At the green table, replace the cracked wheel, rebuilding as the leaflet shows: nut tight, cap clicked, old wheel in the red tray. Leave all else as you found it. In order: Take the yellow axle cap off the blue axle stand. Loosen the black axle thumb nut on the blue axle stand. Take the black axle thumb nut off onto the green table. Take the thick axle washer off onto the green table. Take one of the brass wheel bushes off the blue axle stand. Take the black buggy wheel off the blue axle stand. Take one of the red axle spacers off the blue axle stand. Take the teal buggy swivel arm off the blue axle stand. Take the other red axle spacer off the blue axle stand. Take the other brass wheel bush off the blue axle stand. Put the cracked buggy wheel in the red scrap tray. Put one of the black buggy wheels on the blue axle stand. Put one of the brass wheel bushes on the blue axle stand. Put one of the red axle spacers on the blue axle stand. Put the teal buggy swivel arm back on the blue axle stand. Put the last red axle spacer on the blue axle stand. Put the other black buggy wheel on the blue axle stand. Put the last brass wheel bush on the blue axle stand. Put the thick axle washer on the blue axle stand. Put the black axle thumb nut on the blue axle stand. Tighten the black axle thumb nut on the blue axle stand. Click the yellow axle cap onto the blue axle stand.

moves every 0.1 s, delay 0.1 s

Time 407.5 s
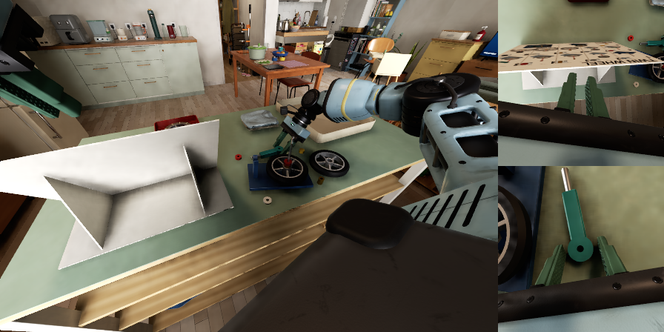C544 R531609383450584480463500593048e593537329 L441526301493585553599500512015e397502215

R500500500500500500460
R500500500500500500466
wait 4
R500489500
R501476499
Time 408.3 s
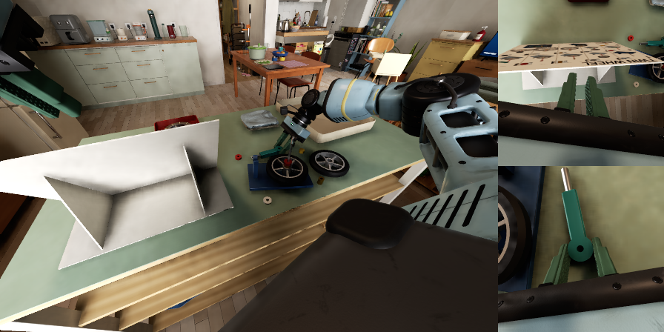C544 R531609383450584480463500593033e593537329 L441526301493585553599500512015e397502215

R502464494500502500500
R503457487500504499500
R505453481500506500500
R507454476500507500500e533497479
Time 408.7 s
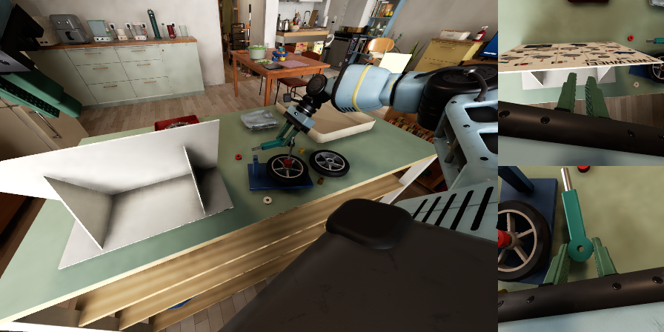C544 R532594380450585482467500594033e599531326 L441526301493585553599500512015e397502215

R508456472499508500500e534505477
R509457468499509500500
R509459465499509500500
R510464462499509500500
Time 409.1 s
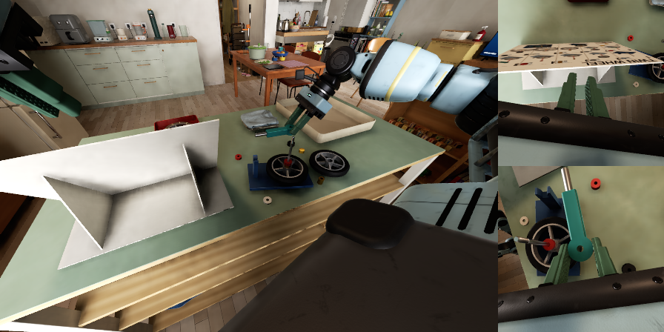C544 R535575368448585489479500598033e613532316 L441526301494585553599500512015e397502215

R511473459499508500500
R511483459500506499500
R509494466500504499500
R506503477499502500500
